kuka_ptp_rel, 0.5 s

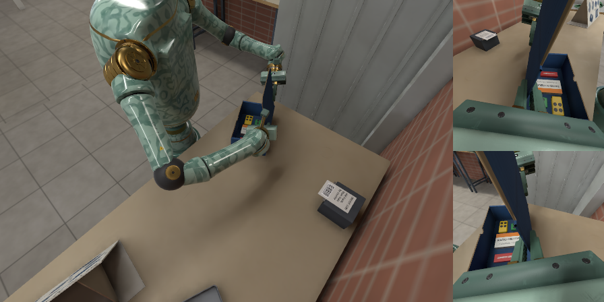R joints 45 47 -61 99 119 -47 -63, 465 -95 154, 16 85 -49, 97 -6 21, 8. L joints 39 34 -44 90 118 -72 -60, 477 73 156, 4 -87 -50, -97 8 -22, 8. Torso joints 387. Base. Camera 428 -728 836, -12 57 -81, 98 18 -2

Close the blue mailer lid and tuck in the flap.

R: GRIP(0.0)
L: PTP_REL {A1 -3.64, A2 3.99, A3 1.64, A4 4.03, A5 0.77, A6 1.15, A7 -0.81}
L: GRIP(45.6)
